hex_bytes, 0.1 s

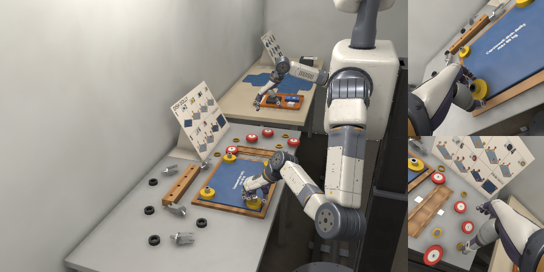R 301 661 1654, 23 97 -9, -90 24 35, 96, tips 15 -12 123, 21 106 124, 4 106 125, -13 107 122, -28 104 102. L 157 810 1081, 0 100 0, 93 0 -38, 35, tips 15 -12 124, 15 -80 126, 6 -45 63, -10 -42 56, -22 -42 51. Base. Camera 847, -2 44 90, 100 4 0

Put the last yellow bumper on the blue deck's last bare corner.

8008008008008008000008008008008008008008008008008008008008008008008008008008008008009817FF81E8017FE7E5801800800800800800800800800800800800800
